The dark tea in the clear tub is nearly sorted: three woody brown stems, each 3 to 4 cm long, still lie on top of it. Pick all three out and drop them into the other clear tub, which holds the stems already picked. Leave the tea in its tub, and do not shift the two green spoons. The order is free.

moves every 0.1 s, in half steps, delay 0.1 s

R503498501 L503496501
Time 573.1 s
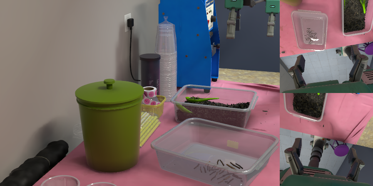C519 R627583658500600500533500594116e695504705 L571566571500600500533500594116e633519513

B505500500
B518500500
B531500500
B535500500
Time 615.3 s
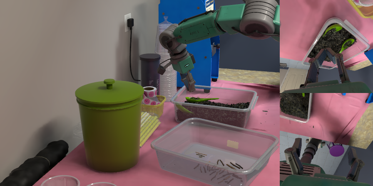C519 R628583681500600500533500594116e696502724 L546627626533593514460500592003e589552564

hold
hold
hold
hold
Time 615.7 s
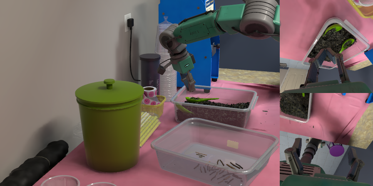C519 R628583681500600500533500594116e696502724 L546627626533593514460500592003e589552564

hold
hold
hold
hold
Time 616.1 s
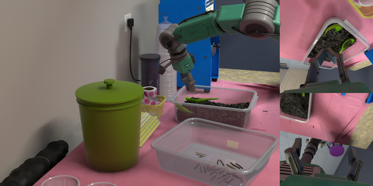C519 R628583681500600500533500594116e696502724 L546627626533593514460500592003e589552564

hold
hold
hold
hold
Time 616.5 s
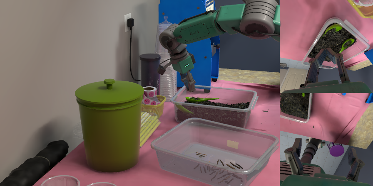C519 R628583681500600500533500594116e696502724 L546627626533593514460500592003e589552564

hold
hold
hold
hold
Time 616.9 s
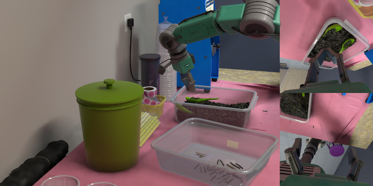C519 R628583681500600500533500594116e696502724 L546627626533593514460500592003e589552564

hold
hold
hold
hold
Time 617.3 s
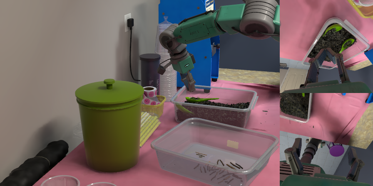C519 R628583681500600500533500594116e696502724 L546627626533593514460500592003e589552564

hold
hold
hold
hold
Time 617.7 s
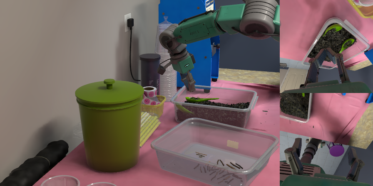C519 R628583681500600500533500594116e696502724 L546627626533593514460500592003e589552564

hold
hold
L503498471498500505500
L504498442496500509500
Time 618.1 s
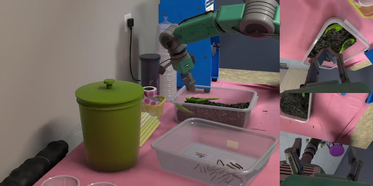C519 R628583681500600500533500594116e696502724 L546627626533593514460500592003e589552564

L503494418496500511500e509472433
L504496402495500512500e512474422
L505496394495500512500
L505496394494500510500
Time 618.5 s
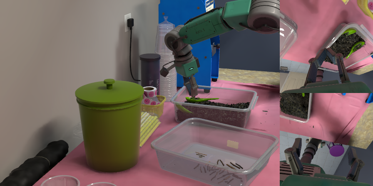C519 R628583681500600500533500594116e696502724 L546627610525596511460500592003e592545549

L503496395494500510500
L503496395494500510500e524486427
L504496397494500510500e526490427
L504500397494500510500
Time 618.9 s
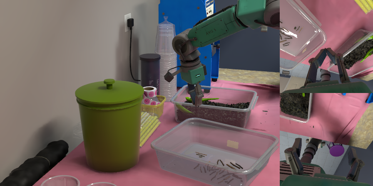C519 R628583681500600500533500594116e696502724 L547627586517598508460500592003e597539532

L504514402495500512500
L505534412495500512500
L504562437494500510500e503522470
L503582465494500510500e487530491
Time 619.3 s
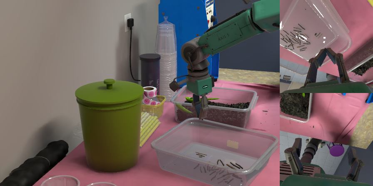C519 R628583681500600500533500594116e696502724 L547631564509600504460499592003e604538517

L502578486495500512500e480524510
L501556497495500512500e484514517
L504528500
L504504503
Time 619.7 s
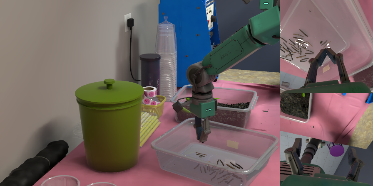C519 R628583681500600500533500594116e696502724 L547648559501600500460500592003e601542517

hold
hold
hold
hold
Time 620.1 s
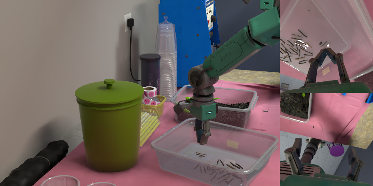C519 R628583681500600500533500594116e696502724 L547649559500600500460500592003e601543518

hold
hold
hold
hold
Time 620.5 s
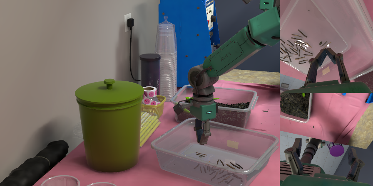C519 R628583681500600500533500594116e696502724 L547649559501600500460500592003e601543518

hold
hold
hold
L503496501499500503535
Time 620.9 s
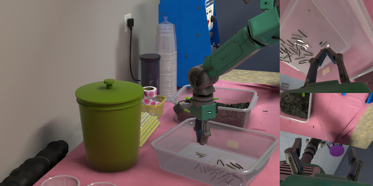C519 R628583681500600500533500594116e696502724 L547649559501600500460500592003e601543518

hold
L503494501500500500500
hold
hold
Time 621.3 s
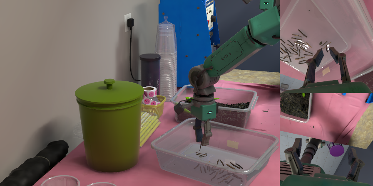C519 R628583681500600500533500594116e696502724 L547649559500600500460500592034e601542518

hold
L504490503
L504470503
L506444499
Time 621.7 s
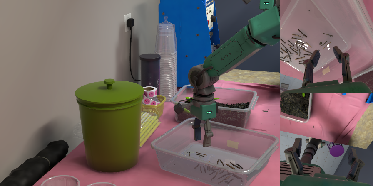C519 R628583681500600500533500594116e696502724 L547648559500600500460500592041e601542518

L510422497
L514412497e532468479
L521410496e535470476
L523414493e536470477
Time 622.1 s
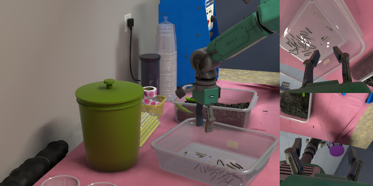C519 R628583681500600500533500594116e696502724 L550631559500600500460500592041e609533513

L521428494e529476483
L516448496e520484490
L509472500e508494498
L504490500
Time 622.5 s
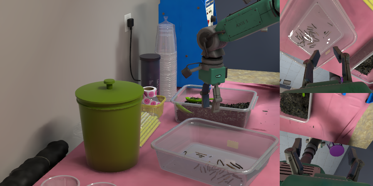C519 R628583681500600500533500594116e696502724 L553618558499600500460500592041e615529510

hold
hold
hold
hold
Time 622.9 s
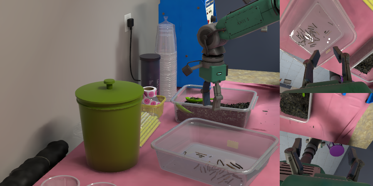C519 R628583681500600500533500594116e696502724 L553618557500600500460500592041e615529509

hold
hold
hold
hold
